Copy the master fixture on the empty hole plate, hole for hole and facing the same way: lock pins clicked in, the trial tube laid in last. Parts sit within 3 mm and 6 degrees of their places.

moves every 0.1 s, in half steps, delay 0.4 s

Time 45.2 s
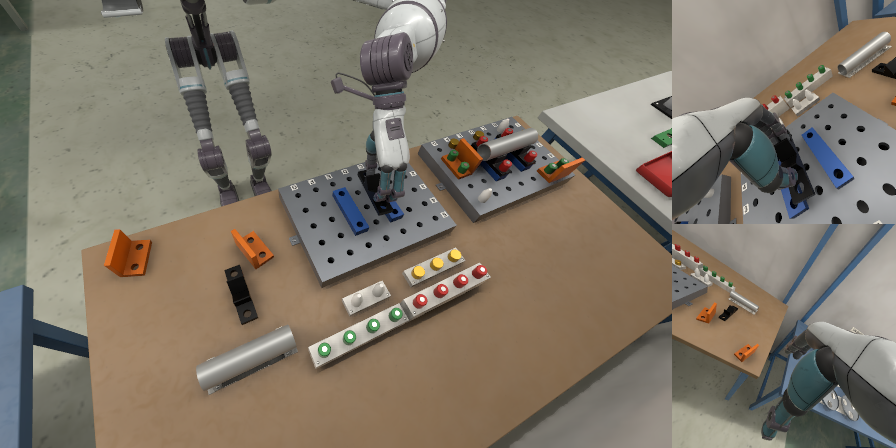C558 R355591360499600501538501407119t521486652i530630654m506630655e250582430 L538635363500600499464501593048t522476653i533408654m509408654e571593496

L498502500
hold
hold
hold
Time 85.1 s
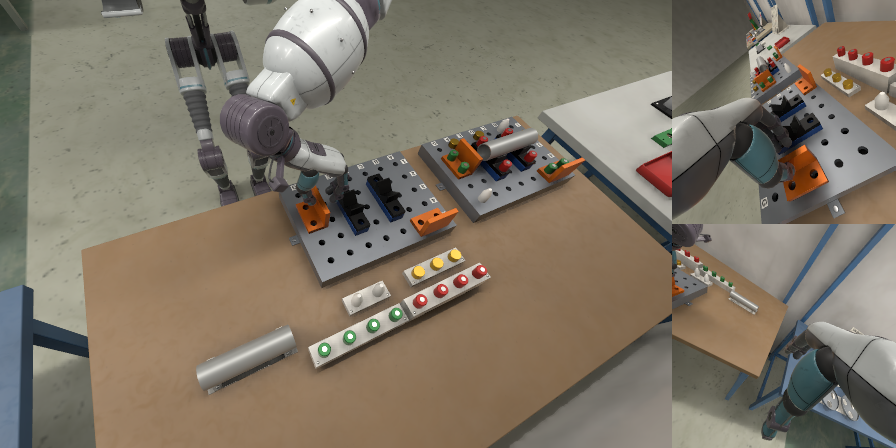C558 R355591360499600501538501407119t521486652i530630654m506630655e250582429 L505638354501600500410501457029t521467653i534418655m509417654e529552436

hold
hold
Lt500505501i499493501m500505497
Lt500519503i497477503m499519483
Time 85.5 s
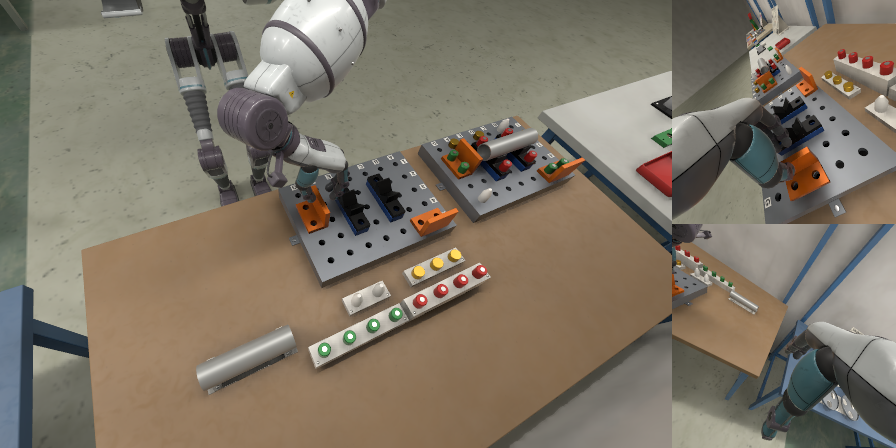C558 R355591360499600501538501407119t521486652i530630654m506630655e250582429 L504636354501600500410501457029t521467653i534418655m509417654e528548437

Lt500531502i493464501m499525463
Lt500539498i490467498m499522453
Li491476495m501508461
Lt501516496m501502478
hold
Lm500500496
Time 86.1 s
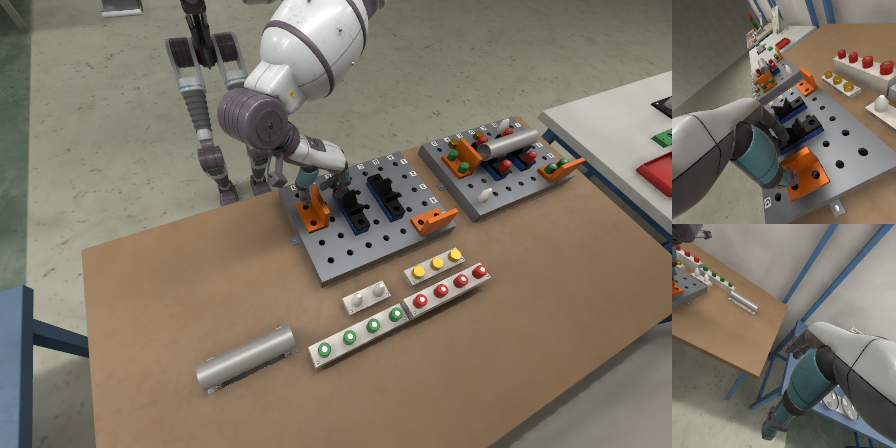C558 R355591360499600501538501407119t521486652i530630654m506630655e250582429 L504636354501600500410501457049t521485656i531394658m507437634e528548437

Lt500501500
hold
hold
hold
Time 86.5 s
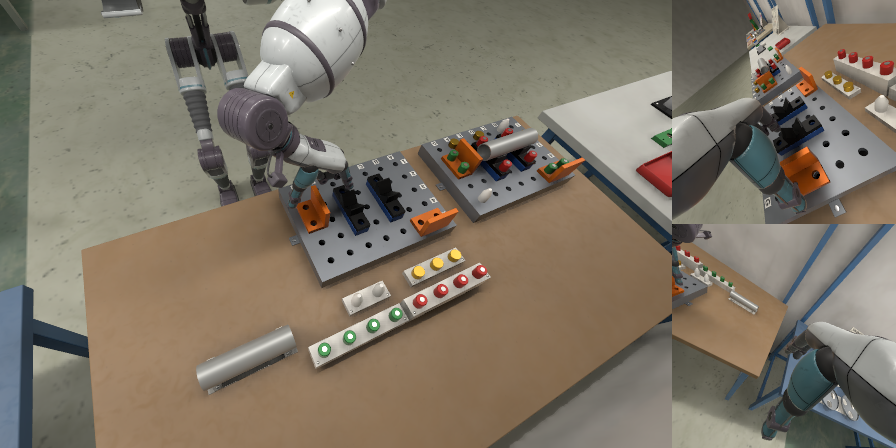C558 R355591360499600501538501407119t521486652i530630654m506630655e250582429 L504636354501600500410501457083t522513652i522372653m508446595e528548437

L503490495500502500500t500499500i500501500
L509482488500506500500t500496501i500505501
L518478471502514502500t500493501i500507501
L527480457504524501500t500491501i500506500
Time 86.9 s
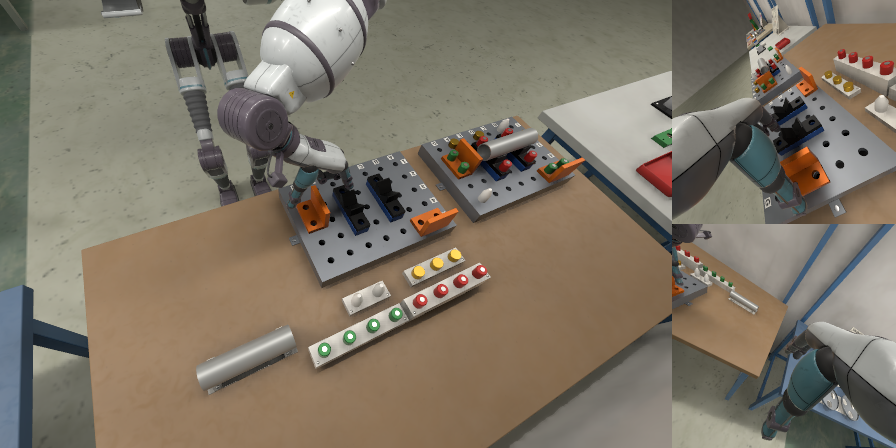C558 R355591360499600501538501407119t521486652i530630654m506630655e250582429 L504636354501600500410501457085t521514652i522372653m508446593e528548437

L536484443506530501500t500490501i500506499e488496492
L541490435506534501500t499490500i499503498e485500487
L542496433506536501500t500489500e486508485
L542504433506536499500t500490500i500503499e489514486
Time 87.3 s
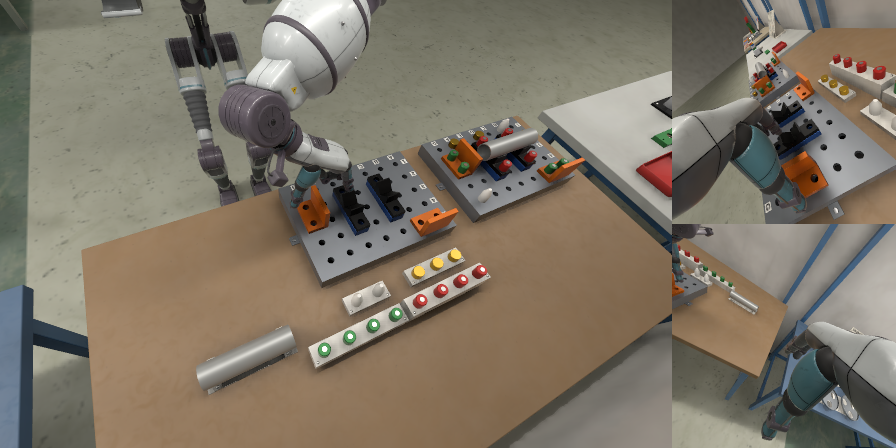C558 R355591360499600500538501407119t521486652i530630654m506630655e250582429 L506633351501600501408501462076t522510653i522381656m508446593e528547437

L542508433506536499500t500490500i500507500e488518484
L542510433506536499500t500490500i500510500e486518483
L542510433506536499500t500490500i500510500
L542510433503536497500t500491500i500510500
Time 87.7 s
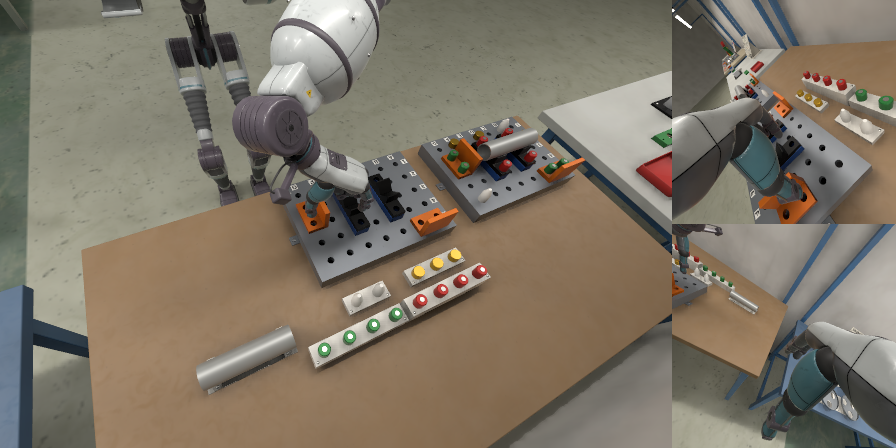C558 R355591360499600500538501407119t521486652i530630654m506630655e250582429 L514630339500600507401501484059t521496653i521388655m508446593e525548434

L540510432503536497500t500491500i500510500
L542512433503536497500t500491500i501511500e483528479
L542514433503536497500t500492500i500506500e478528476
L540514433503536495500t500498500i501506500e478534476
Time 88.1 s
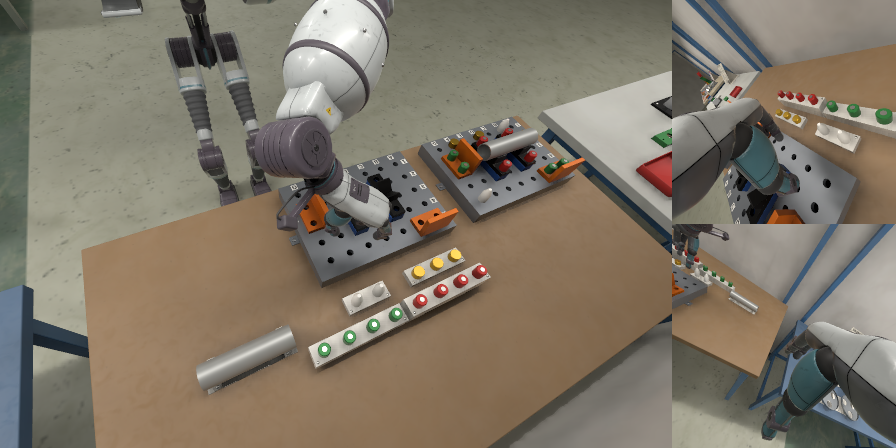C558 R355591360499600500538501407119t521486652i530630654m506630655e250582430 L524632325503599513401502510042t521484654i521398655m508446593e521552430

Re500498500 L540518433503538495500t500501500i500502500e485554477
L538524434503536495500t501496499i501508499m500500499e480564476
L540532440503532495500t500499500i500501500m500500501
L533536447501530494500t500498500m500500501
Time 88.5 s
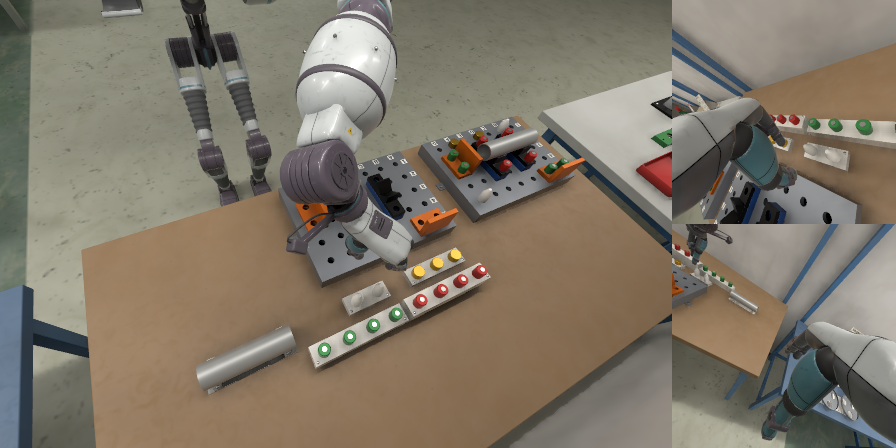C558 R355591360499600500538501407119t521486652i530630654m506630655e250582429 L533634311508598516406502535025t521473654i522410655m508446592e517559425

L525536457501524494500
L518534469499518496500
L509528484
L505520493
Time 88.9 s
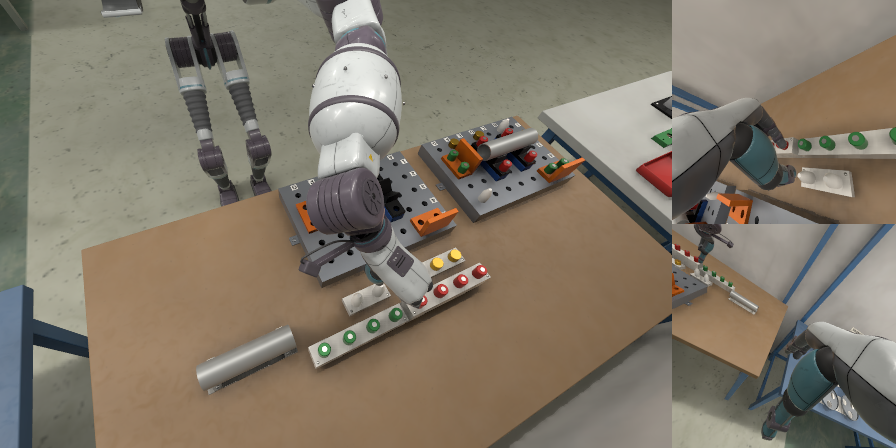C558 R355591360499600500538501407119t521486652i530630654m506630655e250582430 L541638298515597517418502557020t522471653i523415655m508446592e511571419

hold
hold
hold
hold
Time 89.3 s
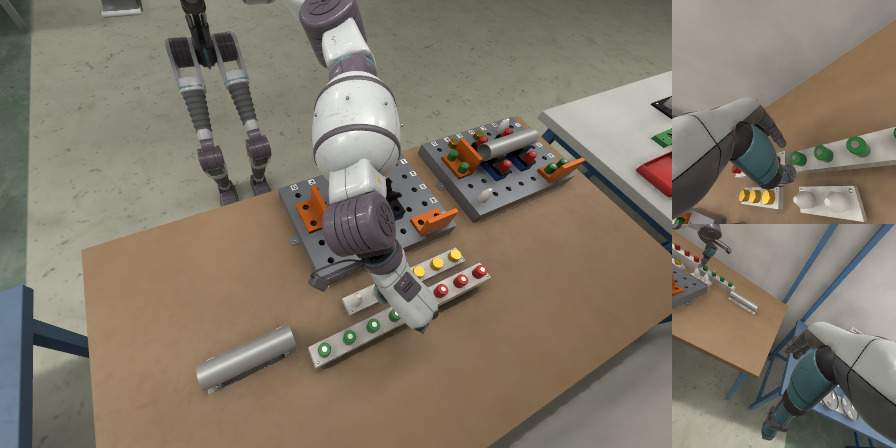C558 R355591360499600501538501407119t521486652i530630654m506630655e250582430 L546645292520597516426504567021t522471653i523413655m508446593e506580415

L498510498
L498518498500502500500
L498526498
L500526500
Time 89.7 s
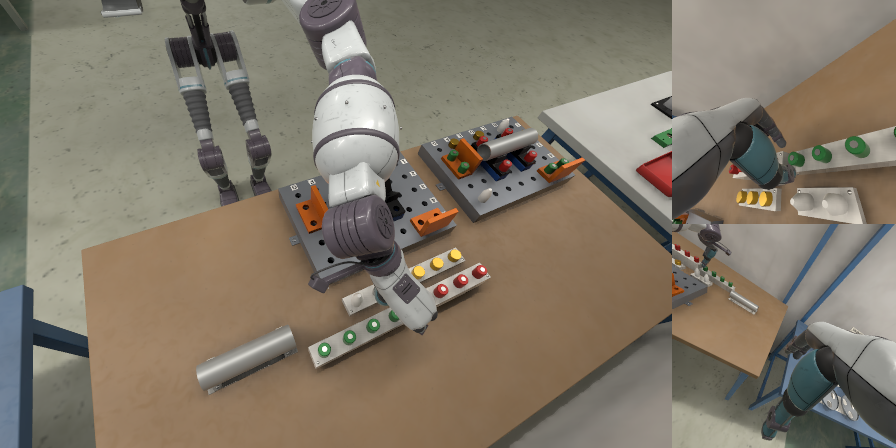C558 R355591360499600500538501407119t521486652i530630654m506630655e250582430 L546646292520597515426504567021t522471653i523413655m508446593e506580415

L500522502
L500512500
L500504500
hold
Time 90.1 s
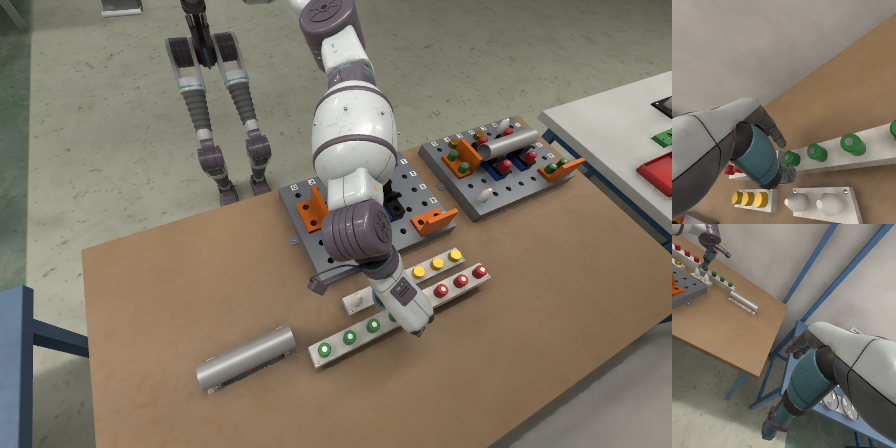C558 R355591360499600501538501407119t521486652i530630654m506630655e250582430 L546650291520597515427504568021t522471653i523413655m508446593e505582415

hold
hold
Lt500498500i500503500
Lt500495500i501506500
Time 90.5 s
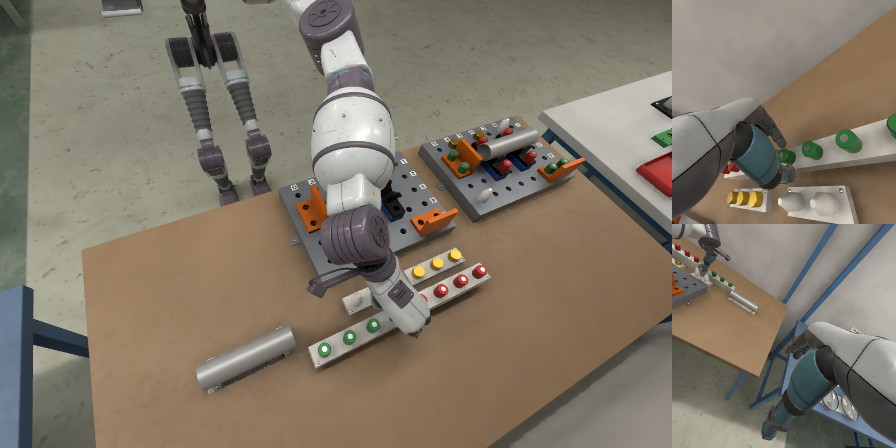C558 R355591360499600501538501407119t521486652i530630654m506630655e250582430 L546652291520597515427504568021t522471653i523413655m508446593e505584415

hold
Lt499495500i500506500
Lt499496500i500506500
Lt500496500i500506500
Lt500500499i500502500
L500502500t501492498i501509497m500500498
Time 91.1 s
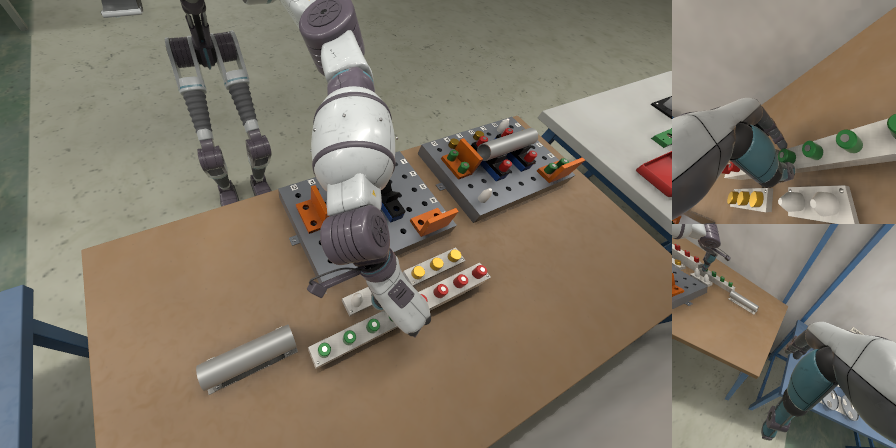C558 R355591360499600501538501407119t521486652i530630654m506630655e250582430 L546652291520597515427504568014t522466653i524419655m508446593e505584415

Lt502484496i503516495m500501496
Lt502478494i503521493
L500498500i503520493m500500496
L500490500t502478494i503521493m501500496
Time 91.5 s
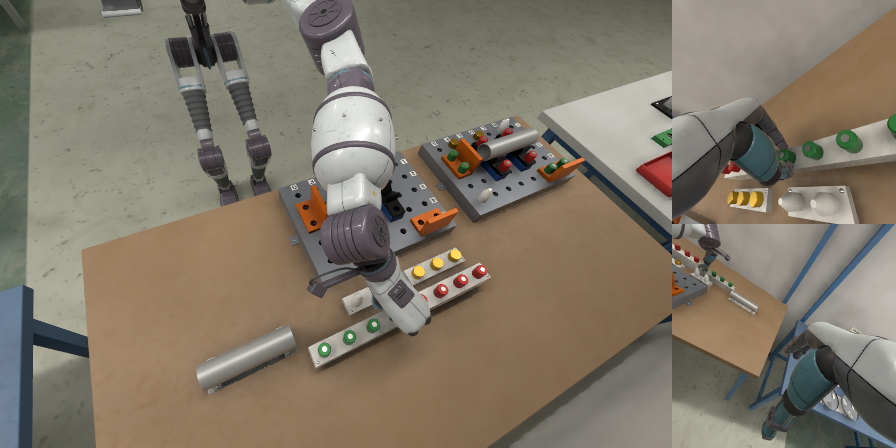C558 R355591360499600501538501407119t521486652i530630654m506630655e250582430 L546652291520597515427504568010t521465653i523422656m508446593e505584415

L500478500m501500496
L500456500m500500496
L500438500e500462502
L497428505t502480493i504522492m500500496e508450506
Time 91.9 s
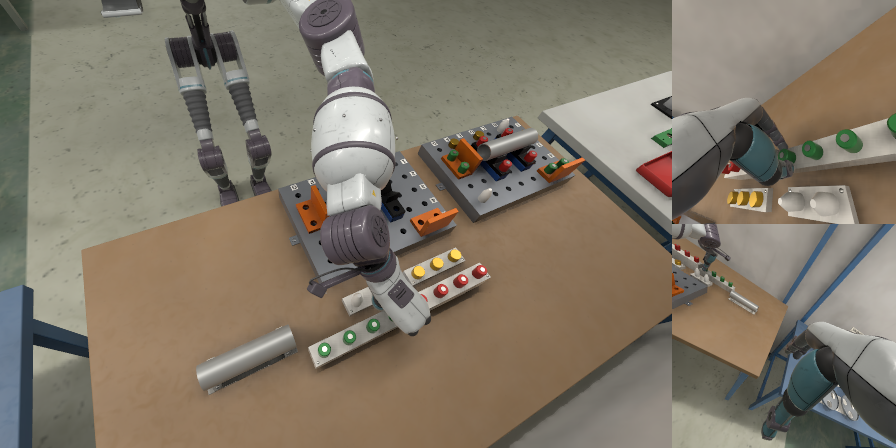C558 R355591360499600501538501407119t521486652i530630654m506630655e250582430 L546652291520597515427504568007t521463653i524424655m508446588e505584415

L490426510500502500500
L474440530500506500500m500500497
L460452550500508500500m500499498
L448464567500512500500e578424562
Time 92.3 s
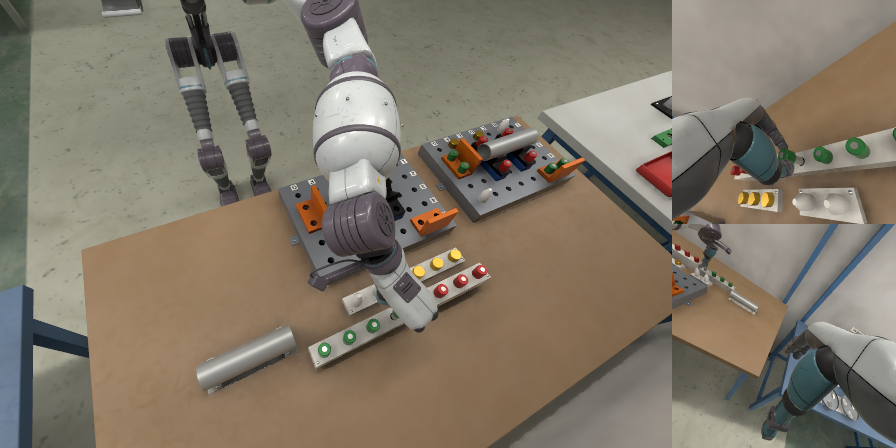C558 R355591360499600501538501407119t521486652i530630654m506630655e250582430 L546642291520597515427505568007t521462653i523423655m509446584e506579416

L438468578502514502500t502479494i503521493m500498498e570430564
L429472586502516502500e564436565
L427478586502516502500e555446563
L427482586503516503500e545454555
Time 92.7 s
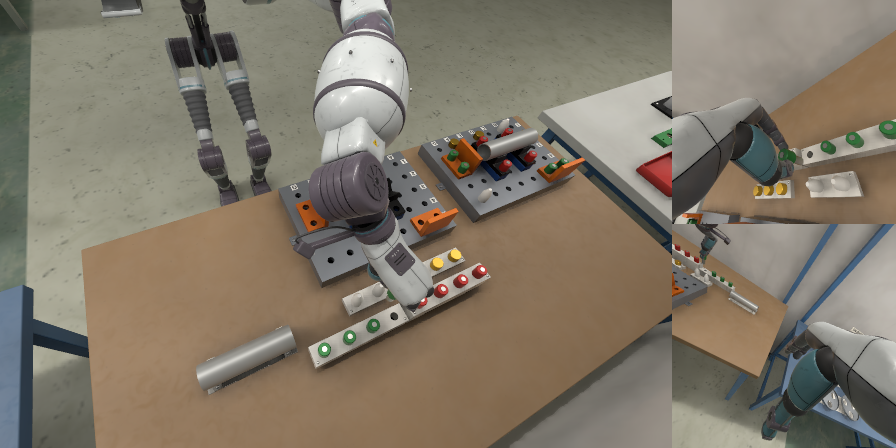C558 R355591360500600501538501407119t521486652i530630654m506630655e250582430 L539631299522597514430506571008t521462653i524424655m509446580e516566423

L429484586503514503500e541464552
L429486586503514503500e533466548
L429490586505516503500e529470545
L434496579504514501500e523476538
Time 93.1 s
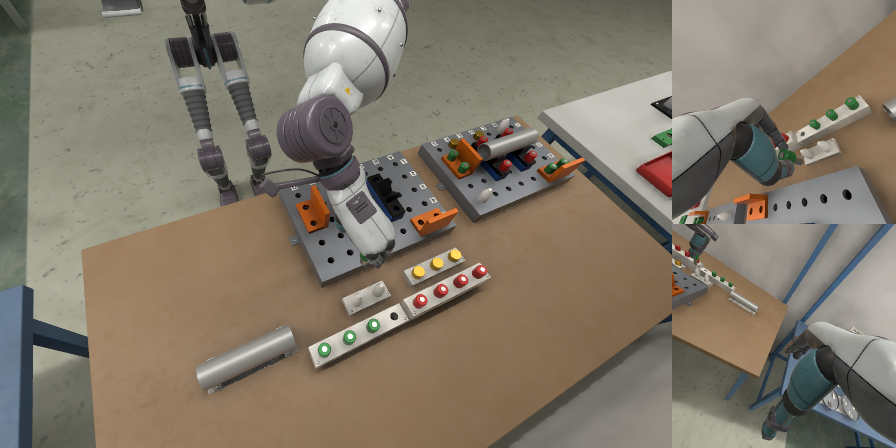C558 R355591360500600501538501407119t521486652i530630654m506630655e250582430 L525626316524597511439506579008t521462653i524423655m509444578e530552437

L442506569502512502500e519486529
L455530553502510502500e514500515
L468554538502506502500e511516504
L481566523502504502500e506528492
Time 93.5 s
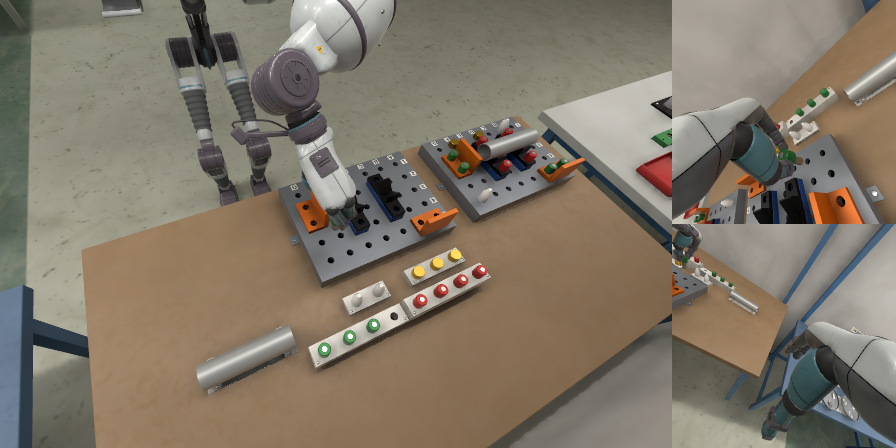C558 R355591360500600501538501407119t521486652i530630654m506630655e250582430 L510624334524597509448505585008t521462653i524423655m509444578e538544448

L490560510e504526491
L495542505e503518493
L497526503e501512494
L498512500e499506496
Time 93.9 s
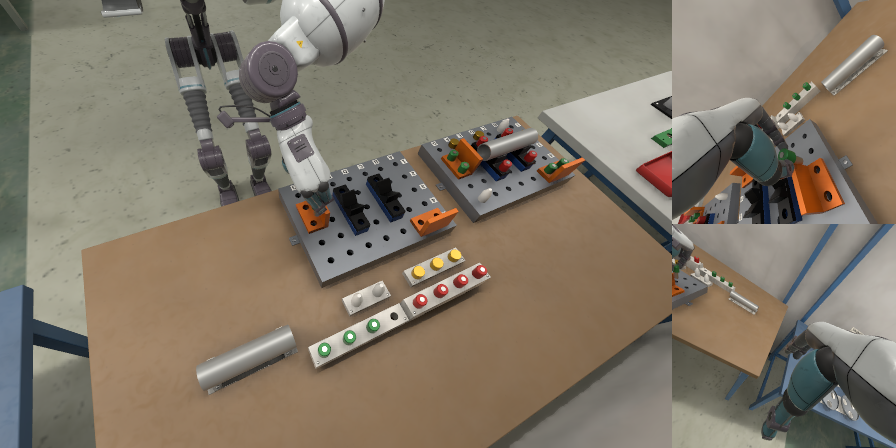C558 R355591361499600501538501407119t521486652i530630654m506630655e250582430 L501631344525597508453505588008t521462653i524423655m509444578e541544452

L500504500
hold
hold
L500504500
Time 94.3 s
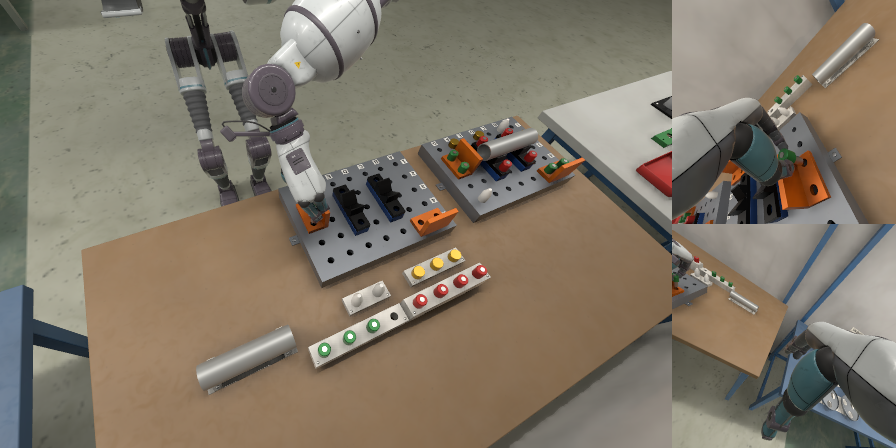C558 R355591360499600501538501407119t521486652i530630654m506630655e250582429 L500639345524597508454504589008t521462653i524423655m509444578e541548450

L500508500498500498500
L500520500
L500528500
L500528500
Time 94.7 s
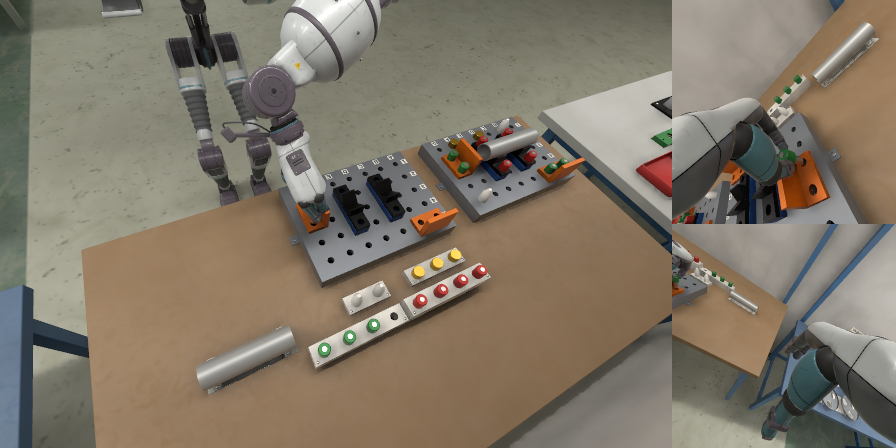C558 R355591360499600501538501407119t521486652i530630654m506630655e250582429 L500639345524597508454504589008t521462653i524423655m509444578e541548450

L500522500
L500520502
L500522502e497504495
L500522500
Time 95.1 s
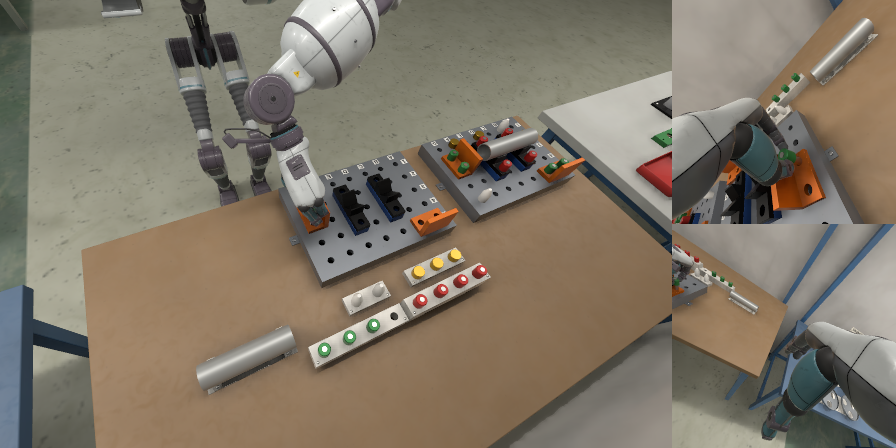C558 R355591360499600501538501407119t521486652i530630654m506630655e250582429 L500644345525597507454505589008t521462653i524423655m509444578e541550449

L500526500
L500530502t504480494
L502530500
L500524500
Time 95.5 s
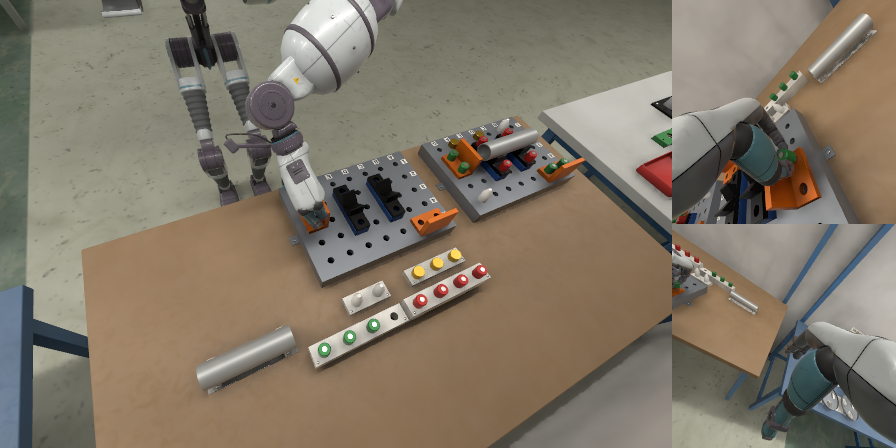C558 R355591361499600500538501407119t521486652i530630654m506630655e250582429 L500646345525597507454505589008t520462653i524423655m509444578e541552448

L500516502
L500508502
L500502500
L500502500
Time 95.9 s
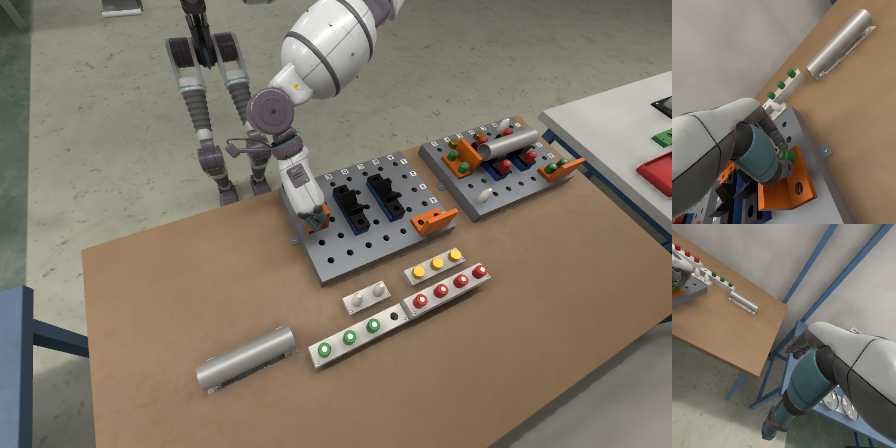C558 R355591361499600500538501407119t521486652i530630654m506630655e250582429 L500650345525597507454506589008t520462653i524424655m509444578e541554447

hold
hold
Lt502490498i501511497
Lt500501500i500501500
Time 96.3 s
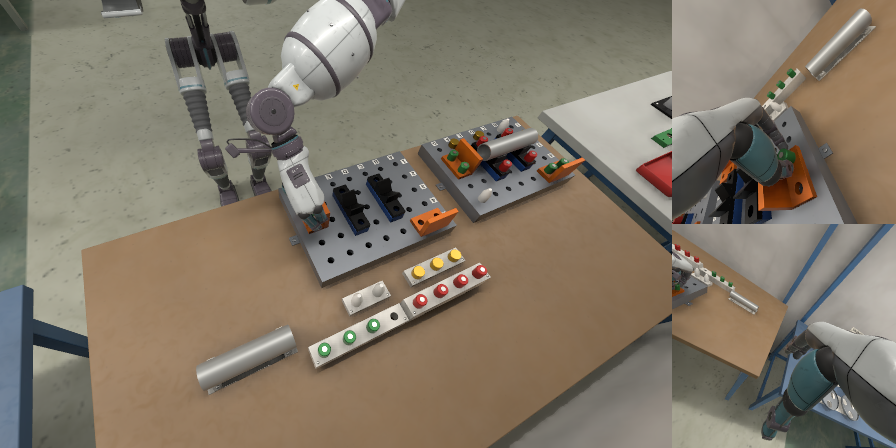C558 R355591360499600501538501407119t521486652i530630654m506630655e250582429 L500649345525597507454505589008t521462653i524424655m509444578e541554447

Li500499500
hold
Lt501500500
Lt500501500i500499500
Lt500505500i499495500m500500501
Lt501509500i499490499m500500502
Lt501508500m500502509
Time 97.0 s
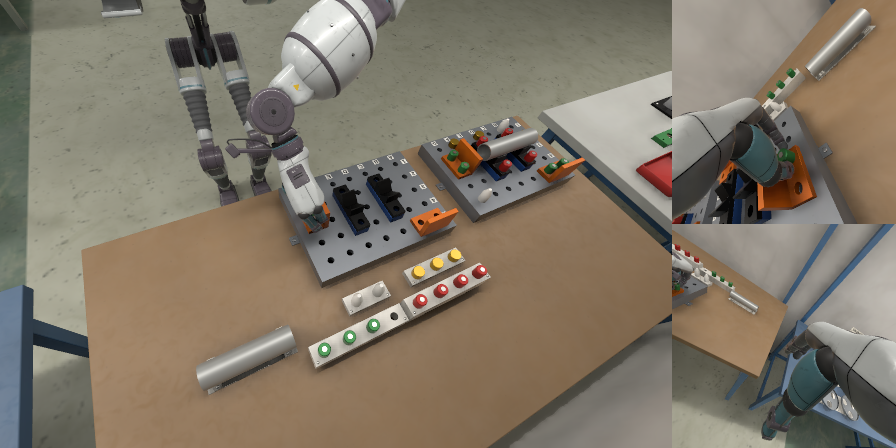C558 R355591360499600501538501407119t521486652i530630654m506630655e250582429 L500650345525597507454505589011t520464653i523421655m509444578e541554447

Lt501507500i499495500m500500507
Li500499500m500500507
Lm500500507
L500494500i500501500m500500503
L500484500m500500503
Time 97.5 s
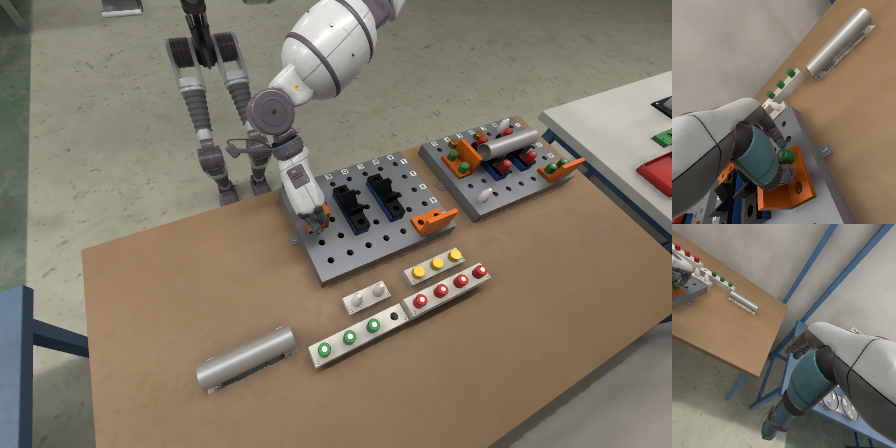C558 R355591360499600501538501407119t521486652i530630654m506630655e250582429 L500650345525597507454505589022t521471653i522413655m509445582e541554447

L501466496t500498500m500500502e495478503
L502450489500502498500t500497500
L503444467502506498500
L505458439503508497500
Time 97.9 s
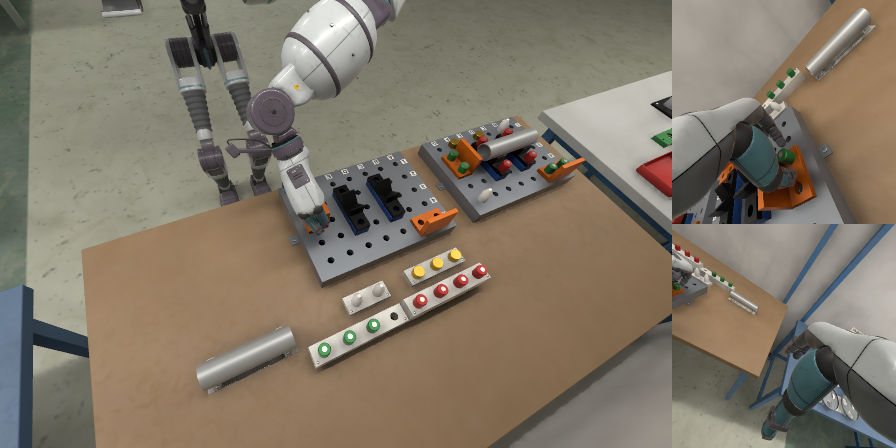C558 R355591360499600501538501407119t521486652i530630654m506630655e250582429 L500649345525597508454505589026t521475653i522412655m509445591e541554448

L507472414503510495500e465498465
L509486402501514496500e457504454
L509494395501516496500e456518450
L511498395501514494500e454526449
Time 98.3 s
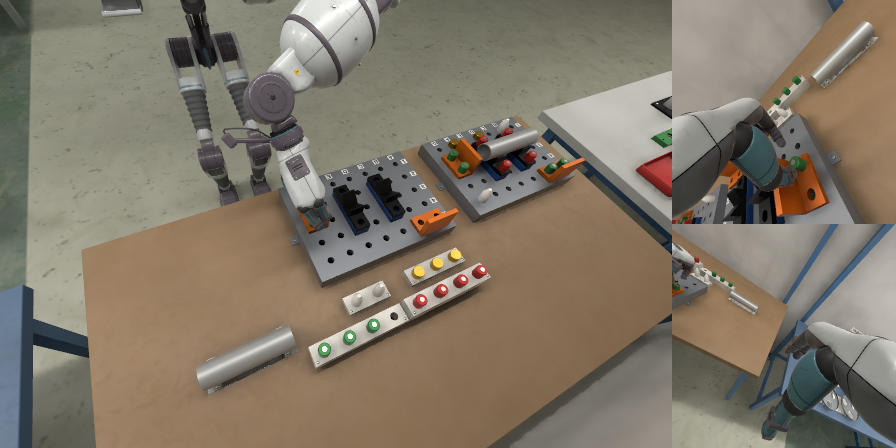C558 R355591361499600500538501407119t521486652i530630654m506630655e250582430 L501640342526596507456505589024t521473653i522412655m509445592e540549448

L511502395501514494500e449532446
L511504393499516494500e447534448
L509506393499516494500e443542445
L509508395499516494500e436546443
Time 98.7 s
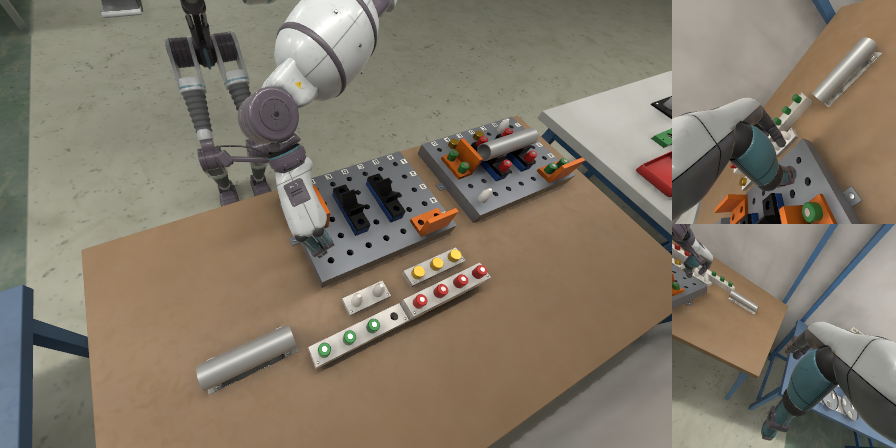C558 R355591360499600501538501407119t521486652i530630654m506630655e250582429 L503636323529595507464504593023t521472653i522412655m509445593e532551439

L508512400499514494500
L509518406499514494500
L509524414499512494500
L508532426497510495500
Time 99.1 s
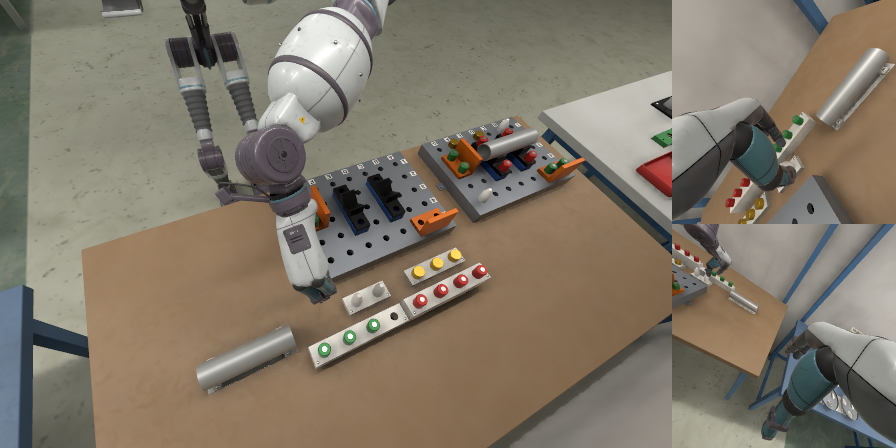C558 R355591360499600500538501407119t521486652i530630654m506630655e250582429 L505636300534594506474504597023t521472653i522412655m509445593e520558427

L505540450497508497500
L503546475
L503546493e489522496
L502540500
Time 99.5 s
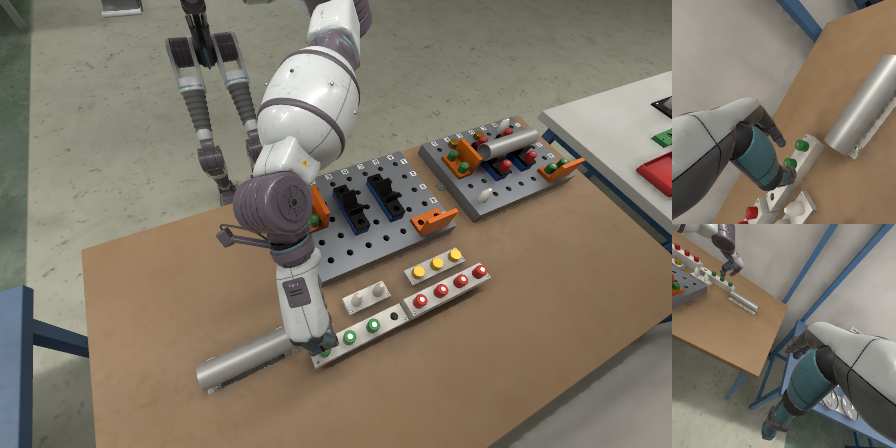C558 R355591360499600500538501407119t521486652i530630654m506630655e250582429 L507639281537593504483503599023t521472653i522412655m509445593e504571416

L502528500
L500520500
L500510500
hold
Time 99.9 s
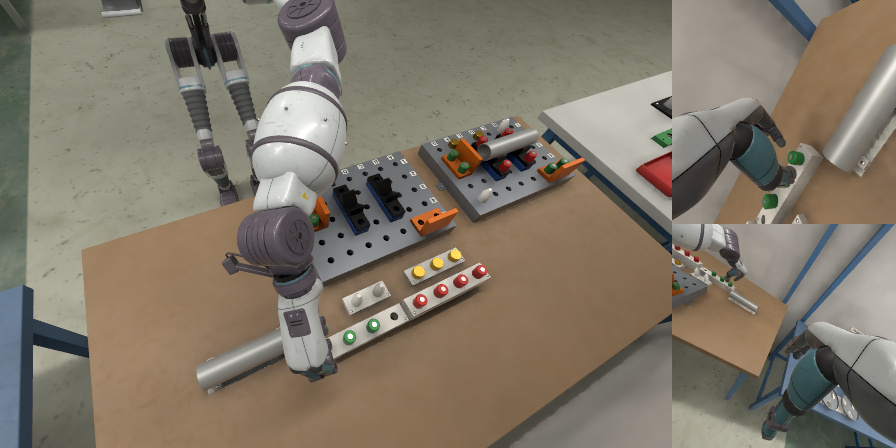C558 R355591360499600500538501407119t521486652i530630654m506630655e250582429 L508648274538592502487504599023t521472653i522412655m509445593e495581411

L500500500
hold
hold
Lt500498500i501504500
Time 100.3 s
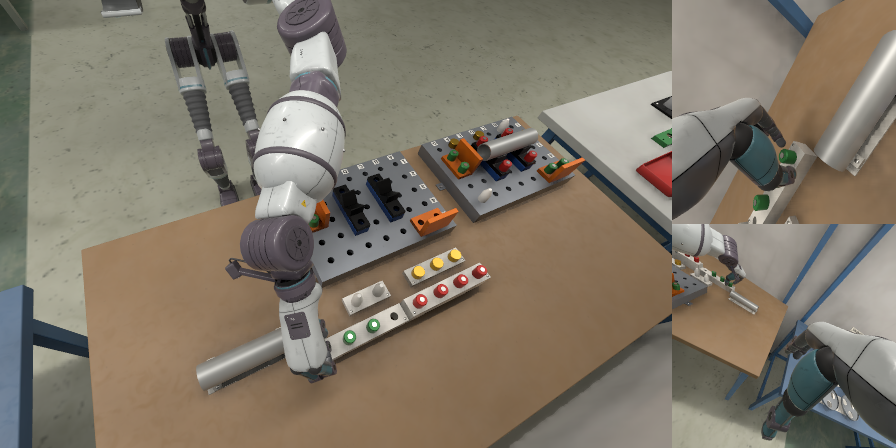C558 R355591360499600501538501407119t521486652i530630654m506630655e250582430 L508652273539592501487504599023t521472653i522412655m509445593e495583411

Lt500496500i501505500
Li501505500
Lt500496500i500505500
Lt500497500i500505500
Lt500497500i500505500
Lt500496500i501505500
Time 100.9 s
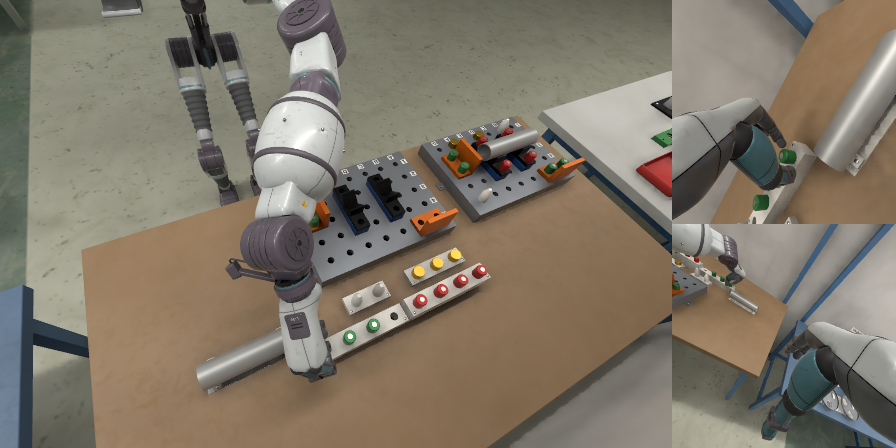C558 R355591360499600501538501407119t521486652i530630654m506630655e250582430 L508652273539592501487504599020t522471653i523415655m509445593e495583411

Lt500496500i501505500
Lt500499500i500501500
Lt500494498i501508497m500501499
L500502500t501486496i502516495m500501496
